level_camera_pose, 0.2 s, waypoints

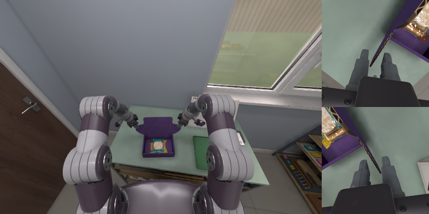R 142 660 508, -24 95 21, 32 -13 94, 23. L -185 665 502, 23 95 22, 37 12 -92, 24. Base. Camera 884, 0 69 73, 100 0 0
R536665377476595521532487594023 L454666375523595522537512408024 B500500500

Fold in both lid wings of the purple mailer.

R536672377476595522543490590024 L454672375522595523547510412024 B500499500
